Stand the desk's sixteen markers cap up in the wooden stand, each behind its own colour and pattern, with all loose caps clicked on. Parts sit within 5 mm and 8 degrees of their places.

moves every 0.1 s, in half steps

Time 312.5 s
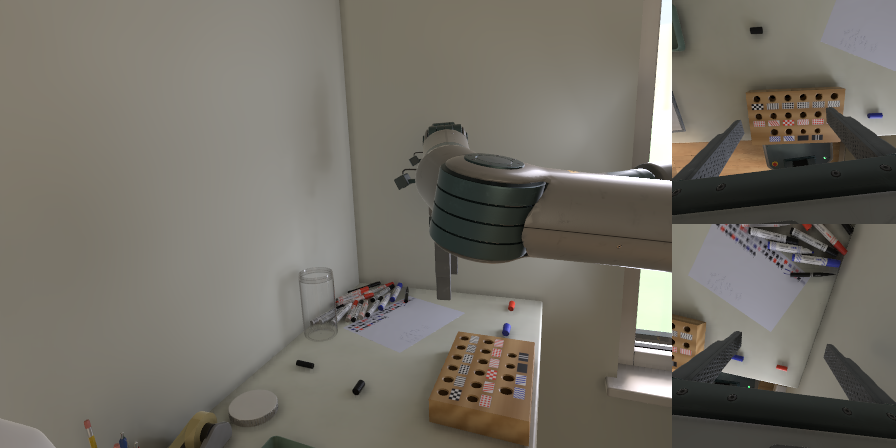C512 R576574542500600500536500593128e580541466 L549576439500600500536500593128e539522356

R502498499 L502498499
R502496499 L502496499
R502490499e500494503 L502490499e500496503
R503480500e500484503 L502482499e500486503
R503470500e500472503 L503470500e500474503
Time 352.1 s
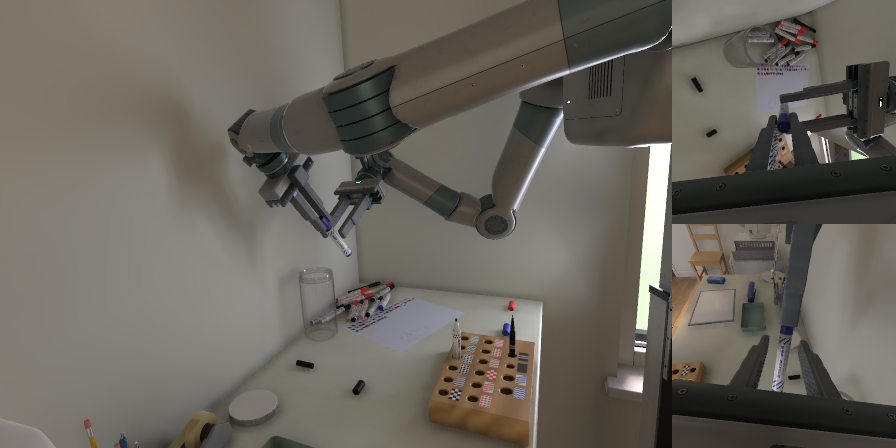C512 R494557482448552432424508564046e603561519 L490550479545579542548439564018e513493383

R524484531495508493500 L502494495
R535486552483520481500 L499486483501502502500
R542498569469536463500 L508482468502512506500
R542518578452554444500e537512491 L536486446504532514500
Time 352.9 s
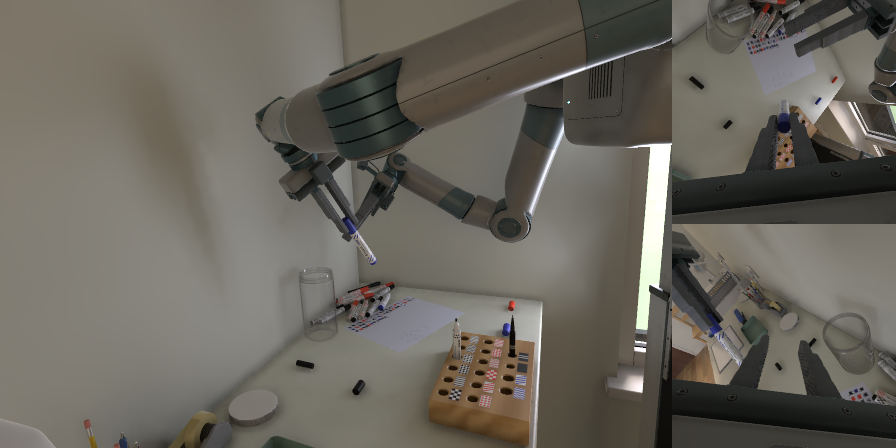C512 R504563504442553438483566573046e614564518 L507550464543586527578449536018e511494369

R529586609460594430500e532516458 L674536404506602539500
R525598620478600438500e528516453 L674536404506604539500
R522606630490604441500e519516448 L673534405506604541500
R523610636502606443500e501514445 L672534408508604538500
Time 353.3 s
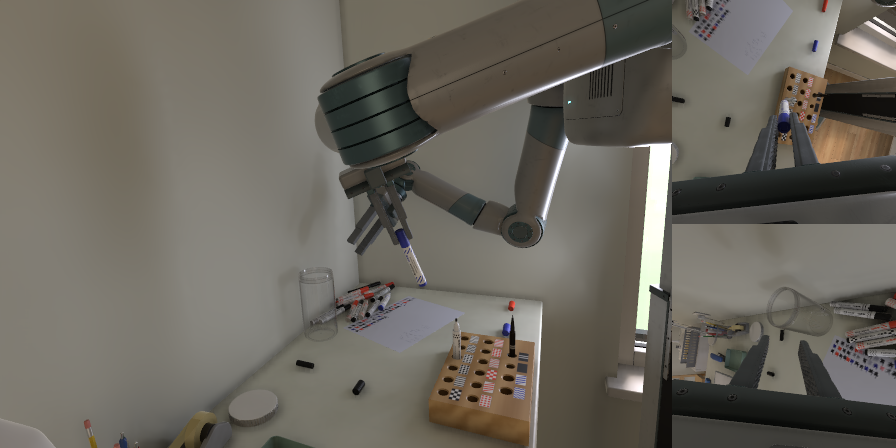C512 R507578522436567462542572555046e619566511 L534556450533594509594469486018e512496360

R527612641504608444500 L670534408508602538500
R530612642508608442500 L668534409508602538500
R533612640508608442500 L665536413507600538500
R535610639508608442500 L655540421507596536500
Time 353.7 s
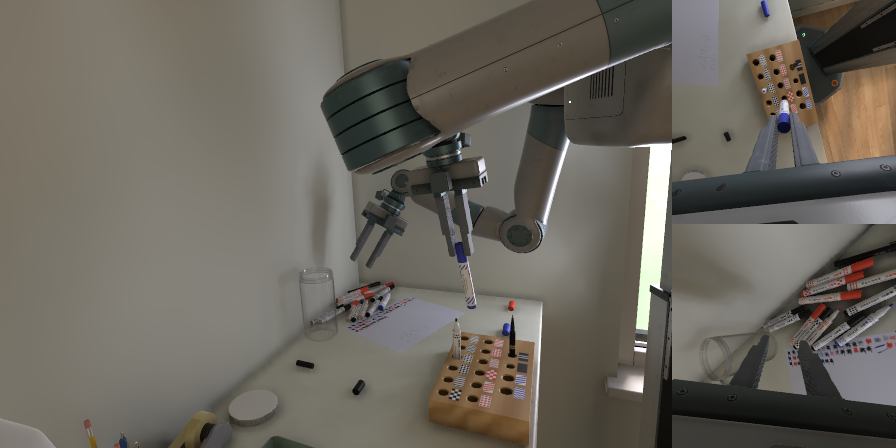C512 R512597544449586498584551519046e615568503 L559562437514599500577489438018e512497360

R538606636505608446500 L636552431505584533500
R541600632499610451500 L601574451504562524500
R546594628488612457500 L565598468502538514500
R547586621478614468500 L534618483
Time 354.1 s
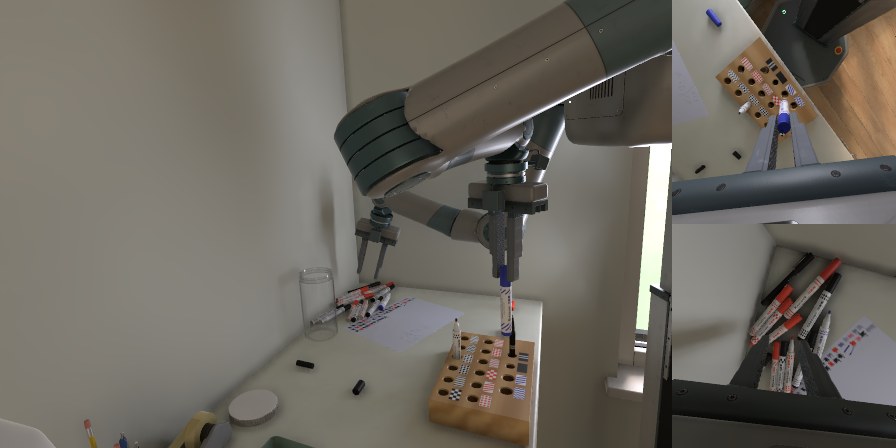C512 R518613565478596516590527465046e600565501 L574574429500600499554499416018e515505369

R544574608474608479500 L516620491501508502500
R535558587476592489500 L507604495
R527538563482568494500 L503576497
R516520537490540498500 L503544497
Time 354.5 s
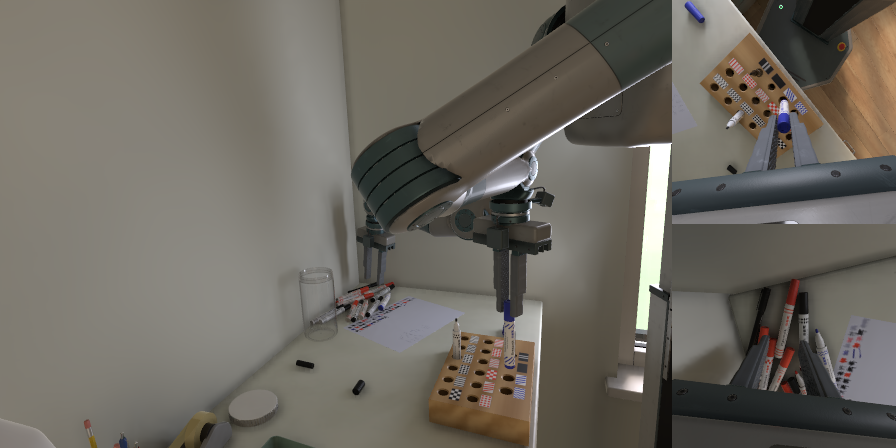C512 R524623578492599510564513425046e587560507 L575589429500600499552499414018e520515366

hold
hold
R500496500500502500500
hold
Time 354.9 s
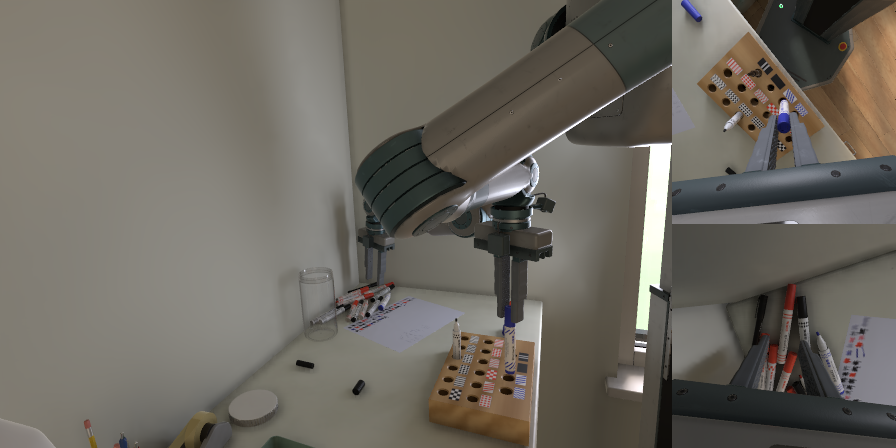C512 R524623580492599510560512421046e585558508 L575591429500600500552500414018e521516365

R502496499
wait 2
L502498499
hold
L500500500
hold
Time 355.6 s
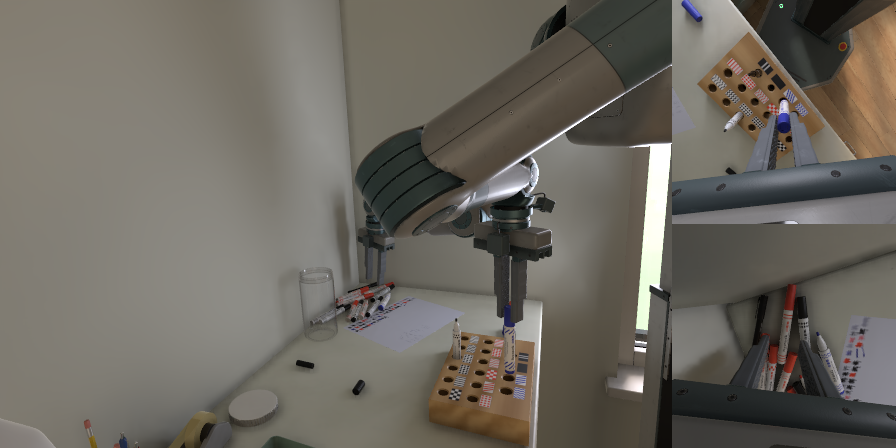C512 R524623580492599510560512421046e585558509 L575591429500600500552500414018e521516365

hold
L501498497
hold
R502498499500500500477
R502504499 L502502499
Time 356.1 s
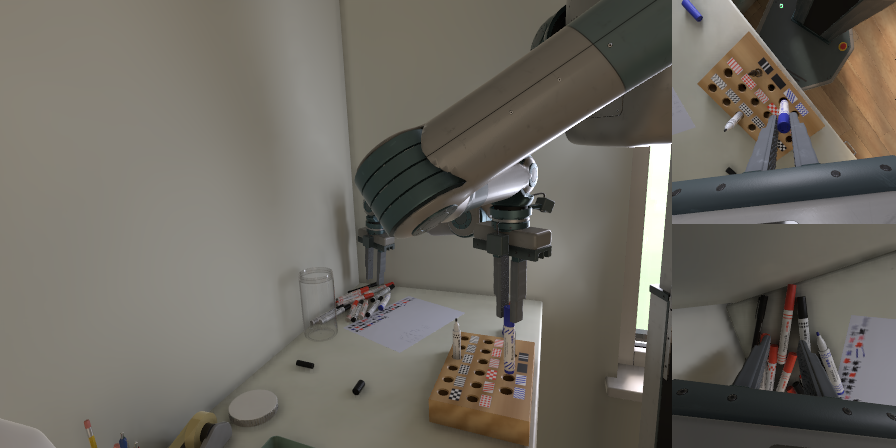C512 R524623580493599509560512421026e585558509 L575591429500600500552500414018e521516365

R500512500 L502506499
R500520500500498500500 L502512499
R500526500 L502516499
R500528500 L502522499
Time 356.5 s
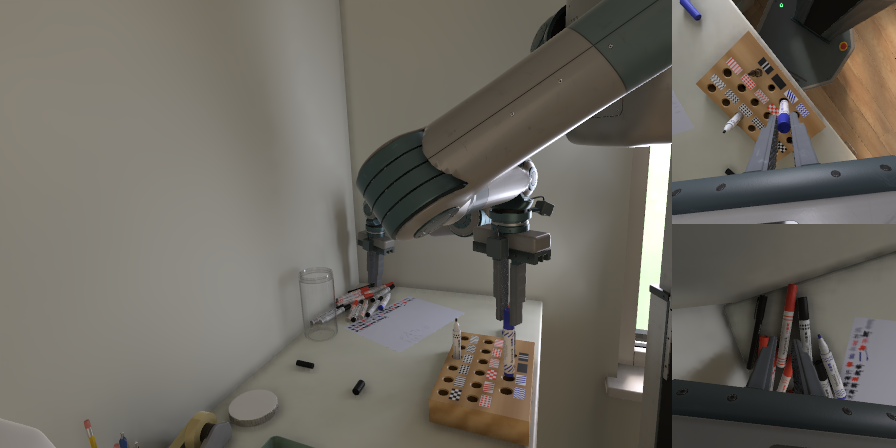C512 R524627580493599509561512422023e585558509 L575593429500600499552500414018e521517365

R498528501 L502526499
R500526500 L504538498
R498524501 L501550497e510518493
R500520500 L501556497e512520493
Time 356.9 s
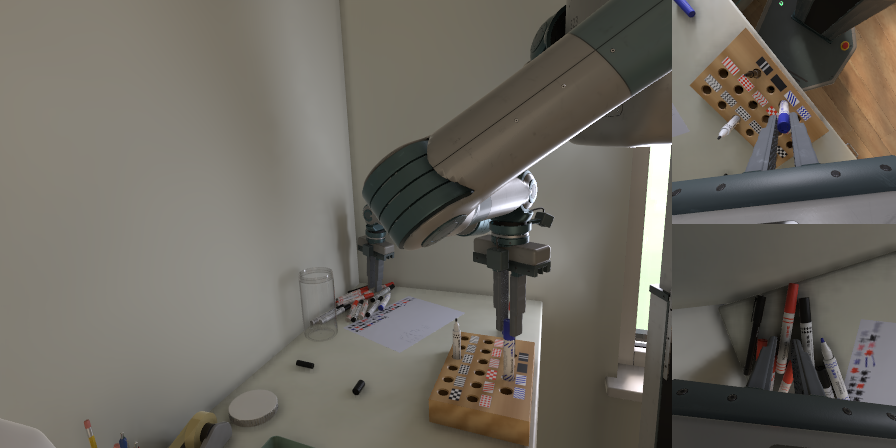C512 R524631580493599509561512422023e585558510 L575599429500600499552500414018e523519365

R500516500 L501550497e510518493
L503536497e508512494
R501504497
hold
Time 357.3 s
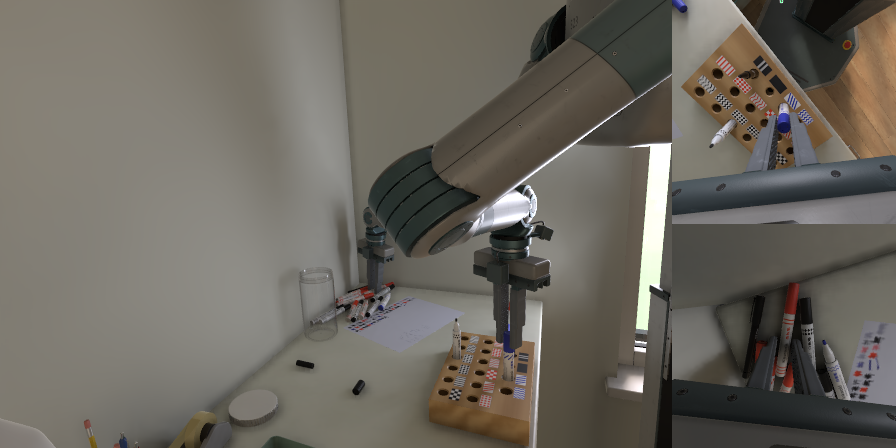C512 R523633581493599509561512422023e585558511 L575604429500600500552500414018e524522364

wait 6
R499496498
hold
hold
L501498497
hold
hold
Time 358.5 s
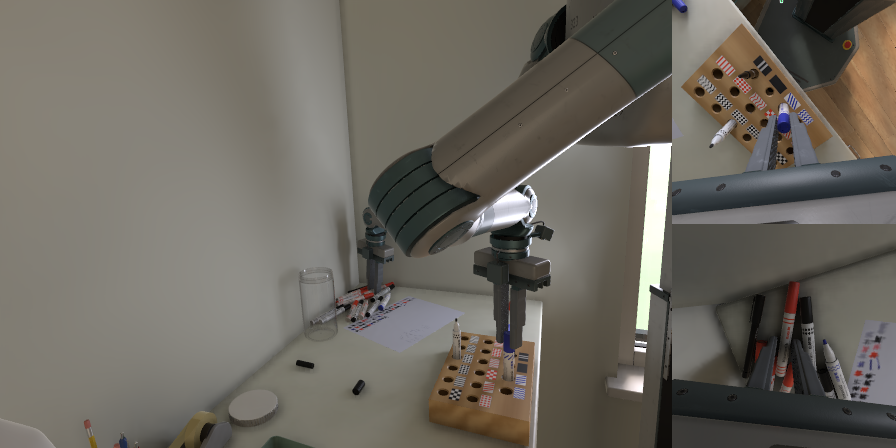C512 R523633580493599509561512422023e584557511 L575604429500600500552500414018e524521364

hold
R501496497500500500486 L502498499500500500517
hold
hold
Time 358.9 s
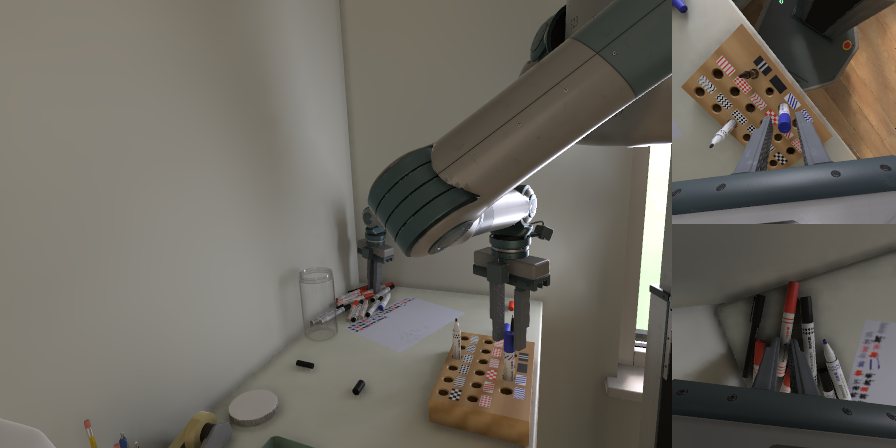C512 R523633580493599509561512422015e584557511 L575604429500600500552500414035e524521364

hold
R501494497 L501496497
R497482493500500500504 L501482497
R493464483501498502500 L499466498500498500500
R488440466503488507500 L493442503497490499500
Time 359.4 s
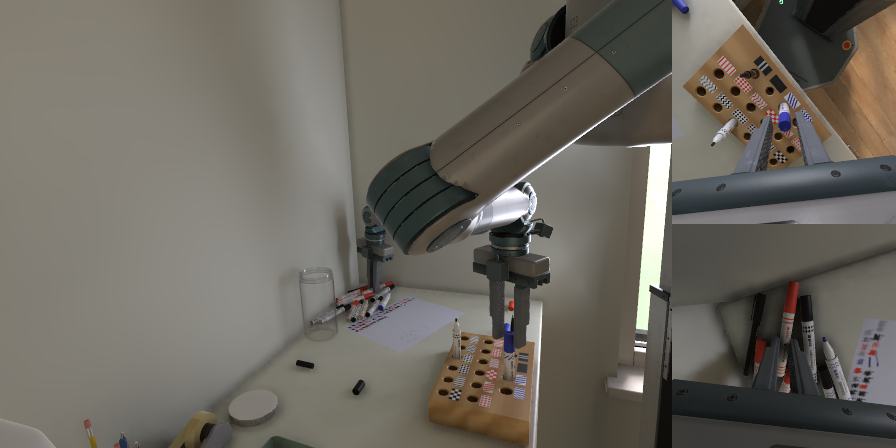C512 R523632580493599509561512422015e584558510 L575603429500600500552500414035e523521364

R485420445507476517500 L482430510494478496500
R491414417511454532500 L468436518488458492500
R499416390515432546500 L454450524482440488500
R507420369520414557500e654558408 L441466529477428486500
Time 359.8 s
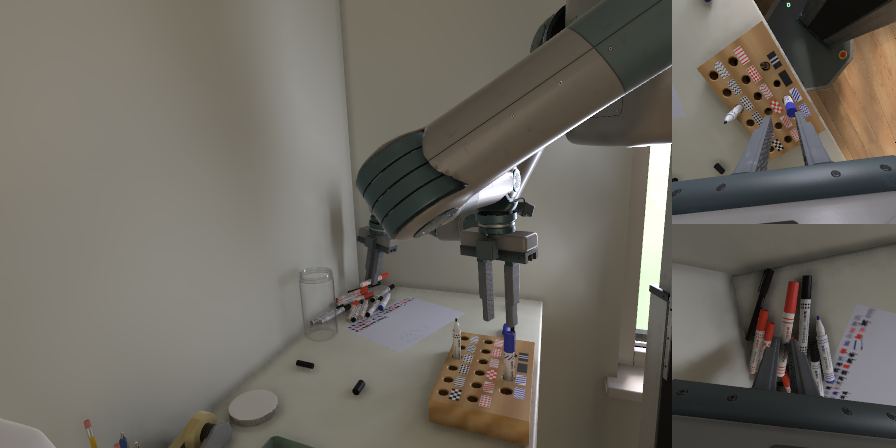C512 R520620570478597511573524436015e592563499 L571593432504600495566494425035e521516366

R511426356523404564500e678548422 L437474536474420485500
R512438349523400569500 L433476537474418485500
R514450344522398571500 L432478540474416485500
R516464339522398571500 L432478540474416485500
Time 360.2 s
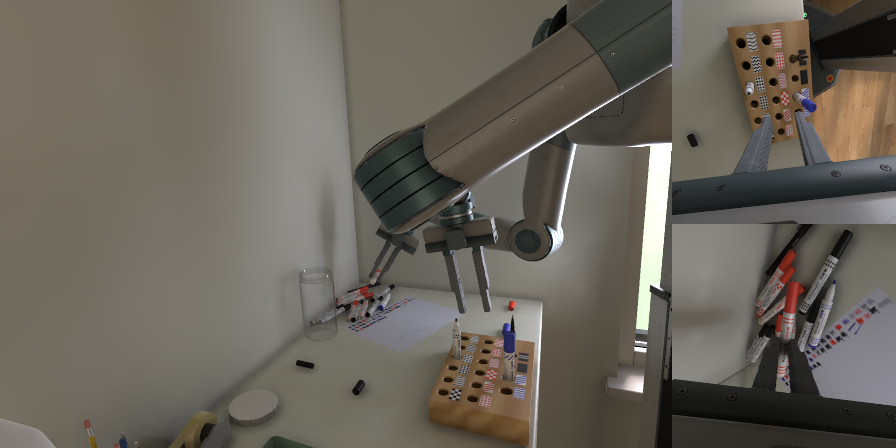C512 R522610548443582501581556482015e620570488 L560589437517597485590479462035e520515368

R520472337522398571500 L433478542474416485500
R524478338522400571500e640488519 L434478543474418485500
R529480338522400571500e609486532 L434476543474418485500
R535482337520400572500e576486540 L434478543474418485500
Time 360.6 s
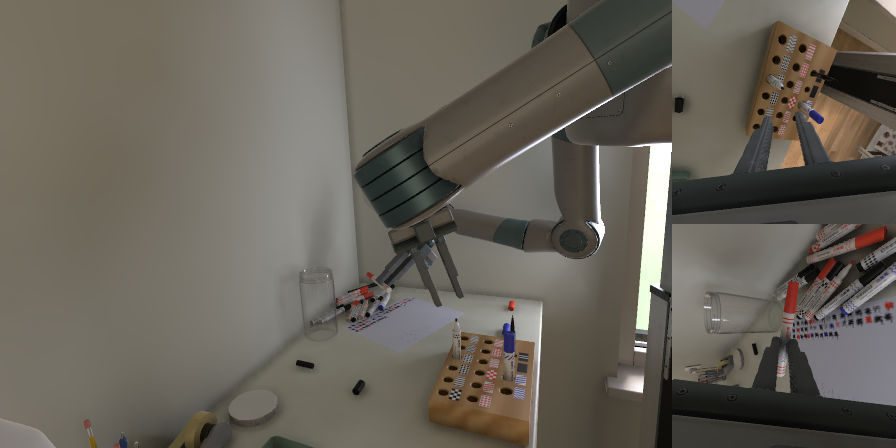C512 R524607523424559473552581528015e643569489 L550586444533593482595468508035e520515372

R537482337522398573500e544490547 L434476545475416487500
R543484334522396573500e513492551 L433478546475416487500
R547484334522396573500e488496553 L433476546475416487500
R550486335522394573500e464500552 L431478547474418485500
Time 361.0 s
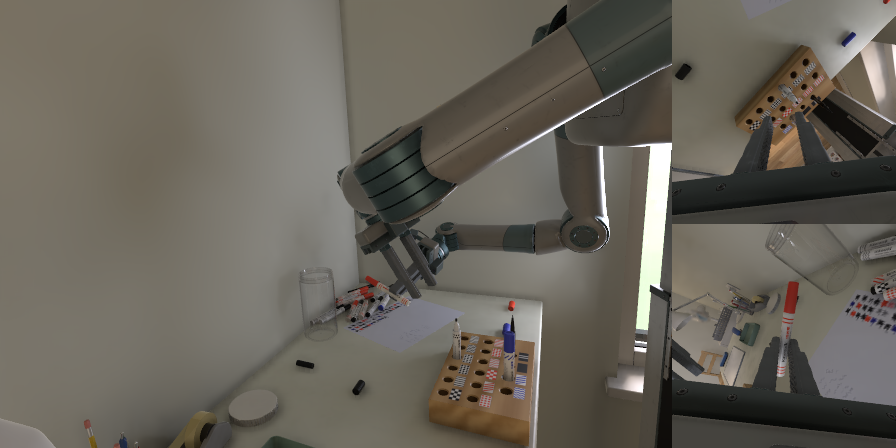C512 R530604497431536438497585552015e648567495 L539583451547587487578466552035e520514376

R552488337522394573500 L432476549474418485500
R554492347523398570500 L432478549474418485500
R550494361520408563500 L438482548477420486500
R542498395517428549500 L456498540480432489500
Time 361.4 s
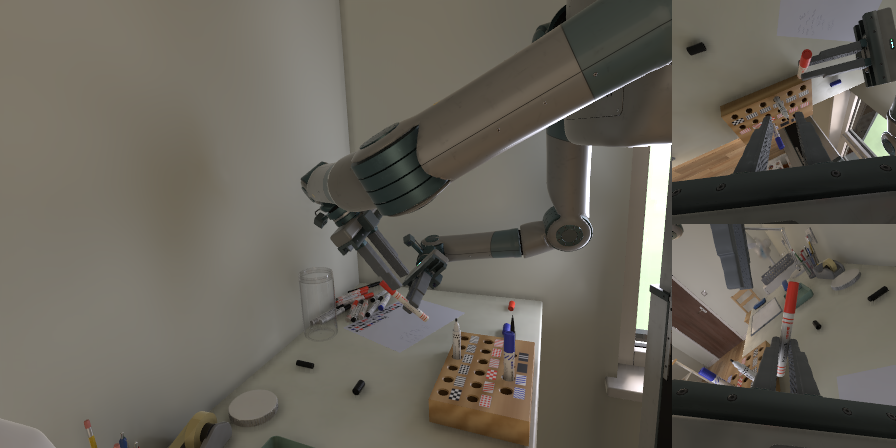C512 R537603473461525411441567545015e641568502 L528579459557582498545470584035e520513382

R530498428511450532500 L479516533485448491500
L512540523491468495500e514520512
R510498483503486507500 L534554514
L542554506
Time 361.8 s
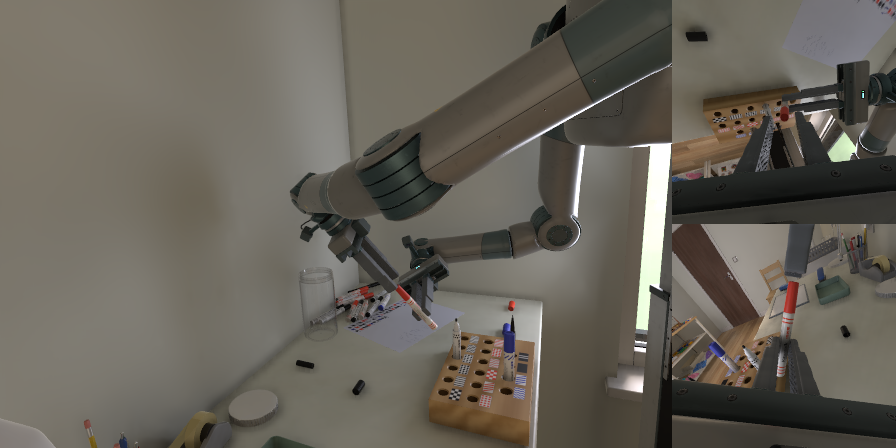C512 R541603465478525406424556533015e636568504 L527584464560579506523475594035e522515384

L536544502
L523528499
hold
L506504498
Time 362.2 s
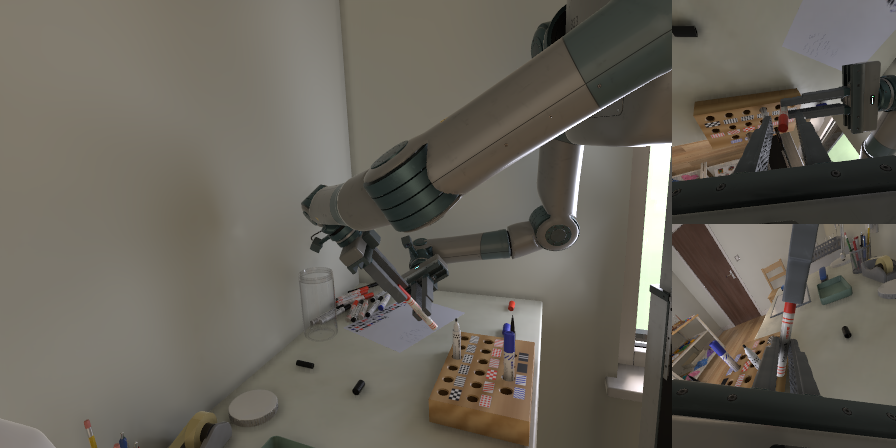C512 R541603464478525406423555532015e635568504 L531590465560580507522475594035e524519383

hold
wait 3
R504500498
hold
hold
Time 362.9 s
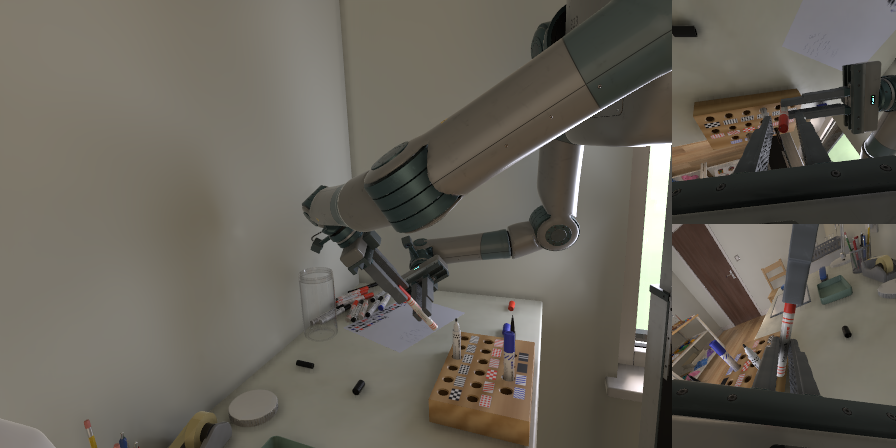C512 R541603464478525406423555532015e635568504 L531590465560580507522475594035e524519383

hold
L502498499500500500474
hold
hold
hold
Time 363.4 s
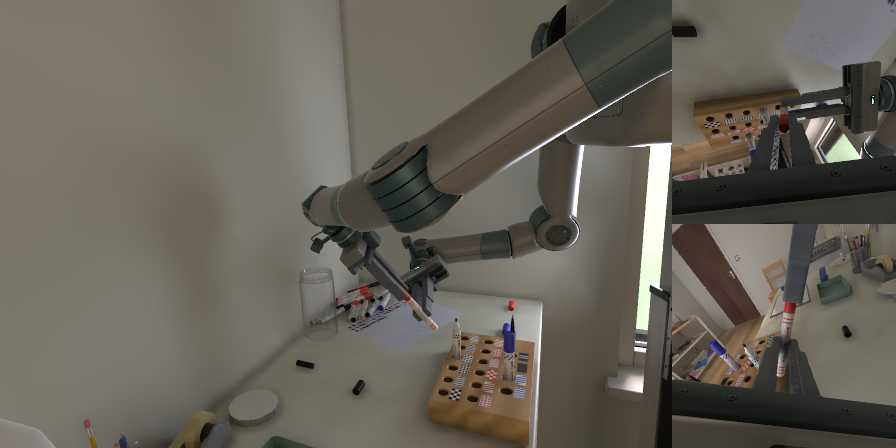C512 R541603465478525406423555532015e635568504 L531590465560580507522475594014e524519384

hold
hold
R501498497501500502531
hold
hold
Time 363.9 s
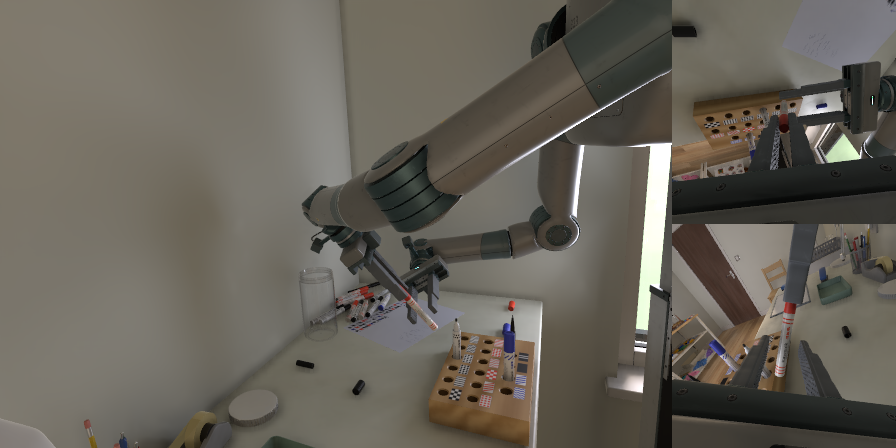C512 R541603464478525406423555532046e635568504 L531590465560580507522475594014e524519384

hold
R503498501 L500496496
R504494516499502498500 L494488492
R507492538500506496500 L490478487499498503500
R505492572500522485500 L500472485497494508500
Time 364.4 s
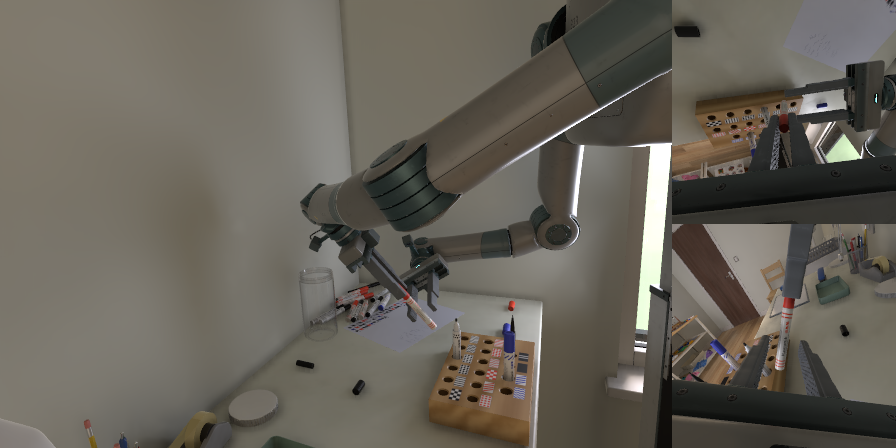C512 R541603468477525406424556533046e636568505 L530588464560580507522476594014e524518383

R499498600499542472500e544492512 L516472487495490513500
R491510621498566455500e566494492 L541478494495488519500
R482522632495586443500 L559486497492484523500
R476530638496600434500 L574492499493484525500
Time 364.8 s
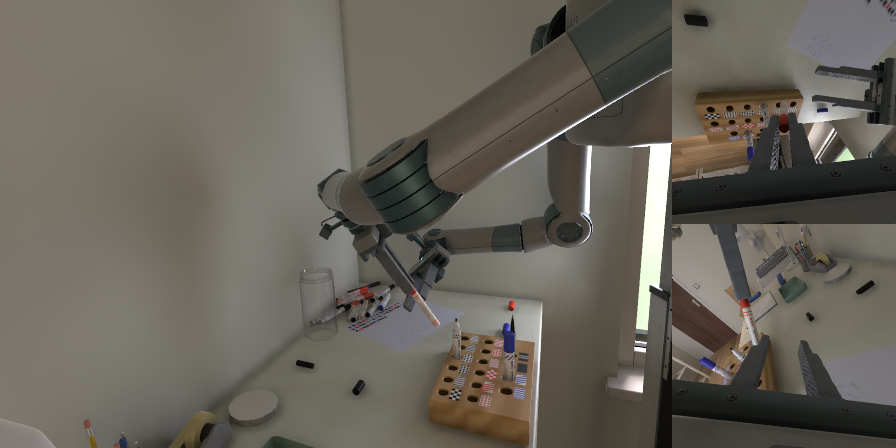C512 R539604486453532418454571554046e645566505 L536585463550586508518481597014e522517376

R477534645494606431500 L578496499490482524500
R478536648495608428500e547498443 L580496503491482525500
R482534653495610428500e523502440 L579496501491482525500
R484528657494612429500e493508438 L578494504491482525500
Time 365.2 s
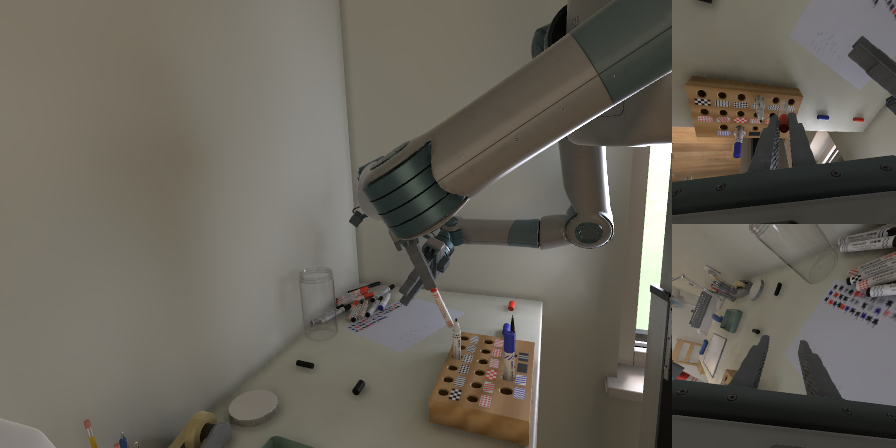C512 R536610509432554450518578560046e653566498 L548585463537593507510488599014e523519374

R489520663493614431500e461514443 L579494501491482525500
R494510670489616433500e427520451 L579494501491482525500
R498504675488618436500e392522466 L579496501491482525500
R503500677486618436500e363520484 L579494501491482525500
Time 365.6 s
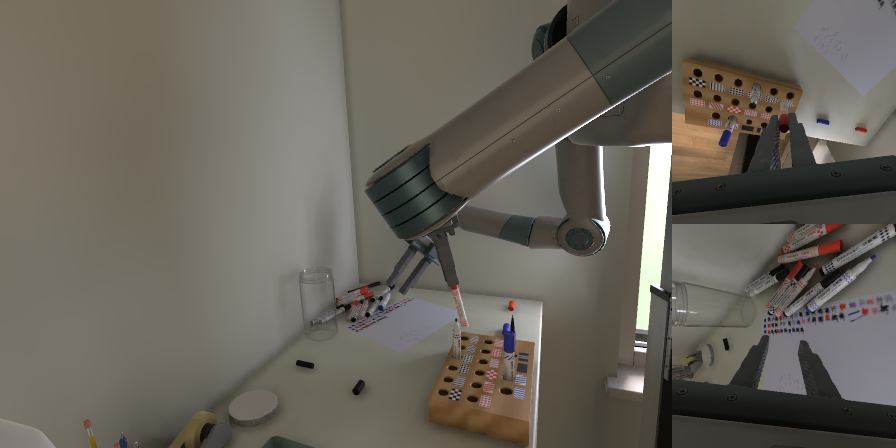C512 R535613535437576487572564527046e646568490 L560585464523597506502494600014e524520377

R507502675486616436500e338512508 L577494502491482525500
R507512669489608437500 L579494501491482525500
R508526662491600439500 L576496500491482525500
R504540653494592440500 L572506500493484525500
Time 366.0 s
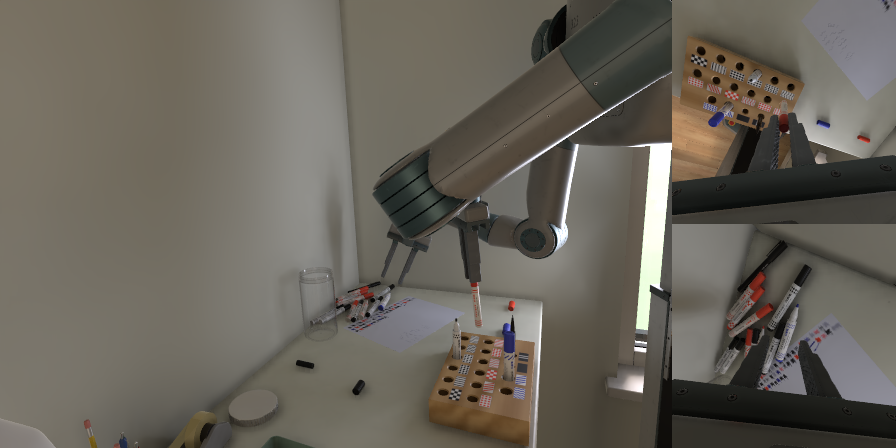C512 R536615558460591508590541482046e622570494 L570584464511599503494498600014e527522386

R503546640495582443500 L561516500493486520500e531520558
R503540614498566453500 L545528498495490515500e526518541
R504528585500548463500 L527532497
R504514550501528478500 L514526496
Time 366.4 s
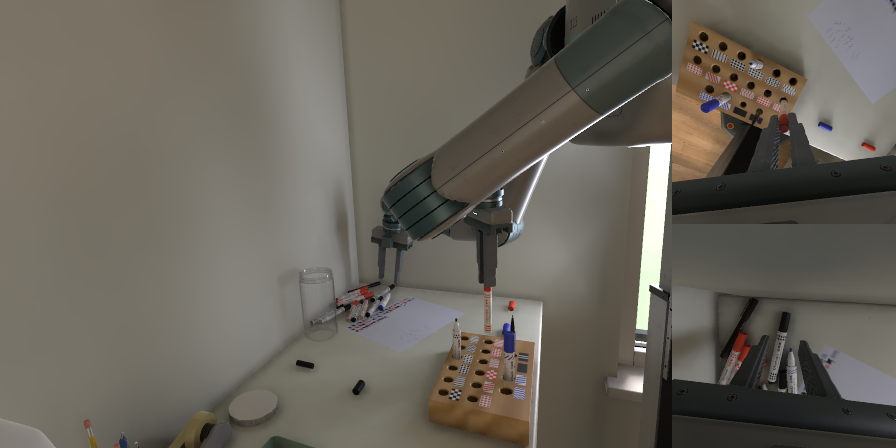C512 R536623579492599514582514445046e600564505 L578588465501600500488500599014e531525393

R501504523
hold
hold
hold
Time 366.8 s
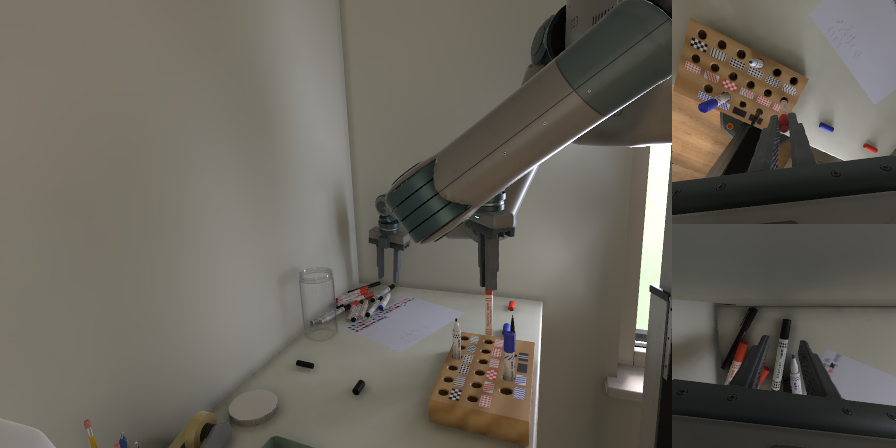C512 R536623580496599516581512442046e597563508 L578590464501600500488500599014e532526393

hold
hold
R501498497500500500480
R501504497500502500500 L501502497
R498514496 L501506497
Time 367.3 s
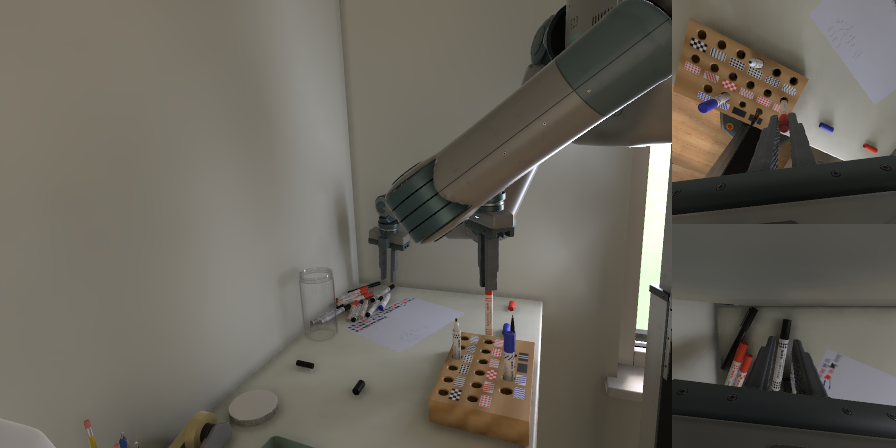C512 R536624580496599515581512442026e597563508 L578590465501600500488500599014e532526393

R498524496500504500500 L498512496
R496528495 L499516498
R498528496 L499522498
R498526501 L501528497
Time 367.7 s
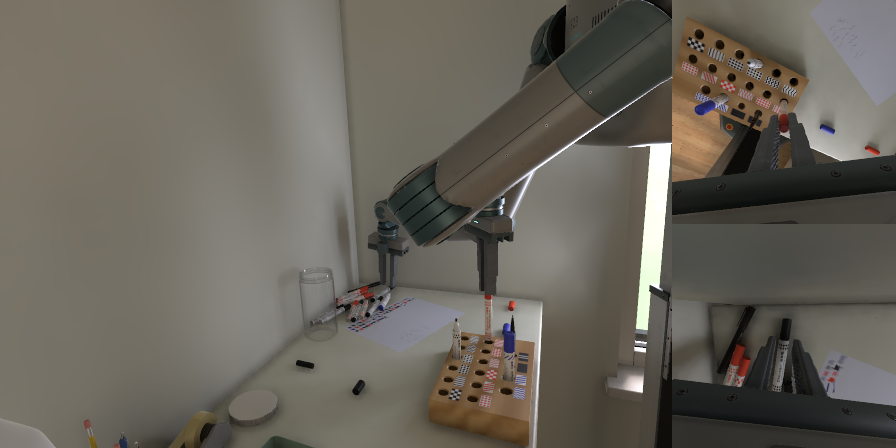C512 R535628580497599515580512441026e596563507 L578593465501600500488500599014e533527393

R501526502 L501542497
R502524504 L503554497
R501520502 L503556497
R501514502 L501548497501498502500
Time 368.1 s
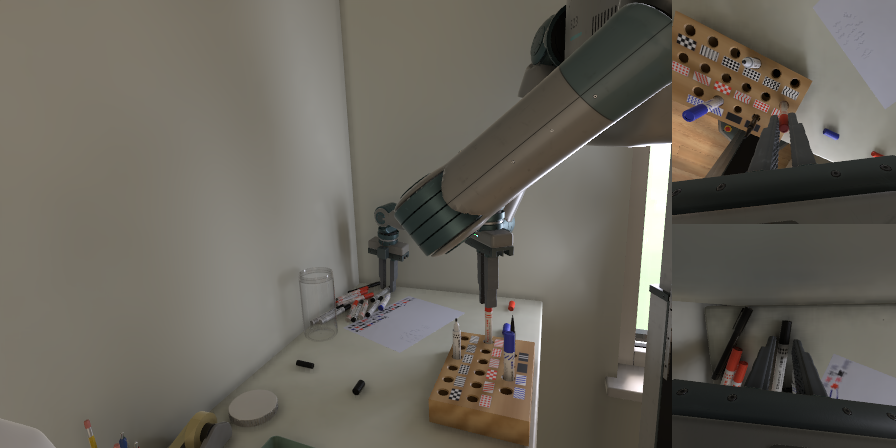C512 R535632581497599515580512441026e596563508 L578601464501600500487500599014e535530391

R500508500 L501530497
hold
hold
hold
hold
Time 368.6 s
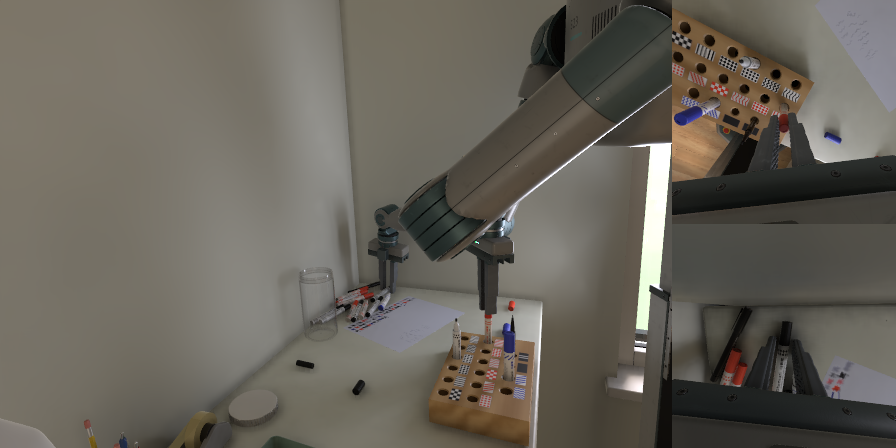C512 R535633581497599515580512441026e596562508 L578604464500600500487500599014e536532391

R501496497500500500485
hold
hold
hold
R503496501
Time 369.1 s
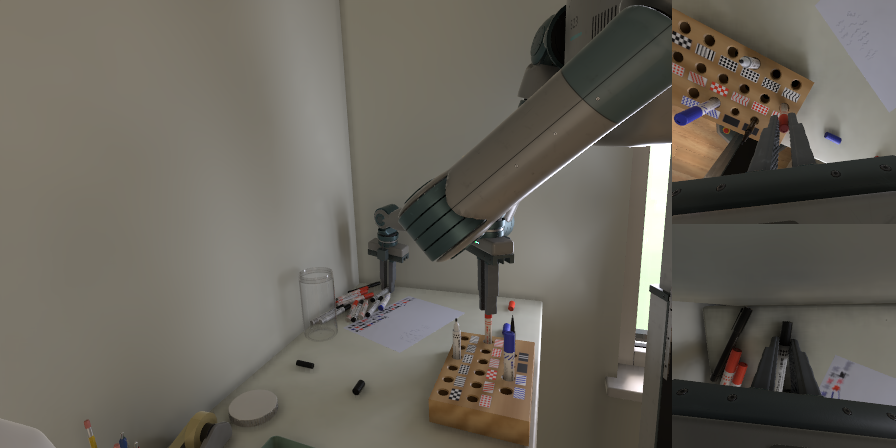C512 R535633581497599515580512441016e595562508 L578604464500600500487500599014e536532391

R507494506
R513494514
R519494520
R521496524
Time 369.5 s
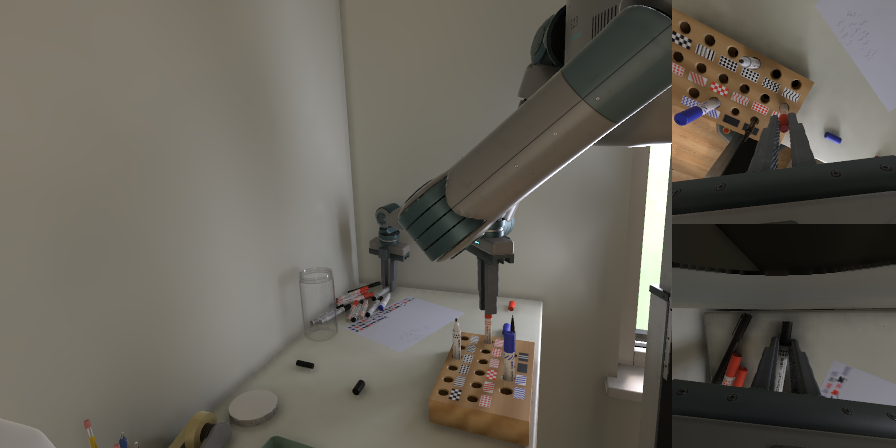C512 R537633583497599515580512441016e596562509 L578604464500600500487500599014e536532391

R520500522
R515500515
hold
R505498502
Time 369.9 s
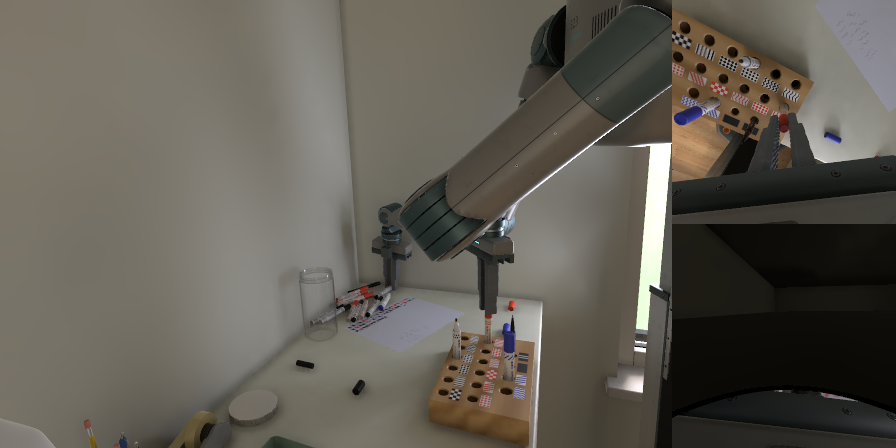C512 R539633586497599515580512441016e597562511 L578604464500600500487500599014e536532391

hold
hold
R502498499500500500510
hold
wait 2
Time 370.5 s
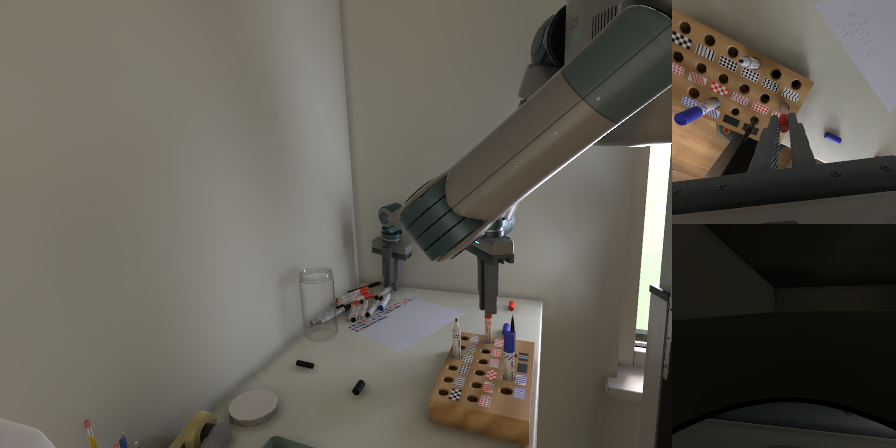C512 R539633586497599515580512441026e597562512 L578604464500600500487500599014e536532391

R501492497
R502482495
R496468486
R491454473
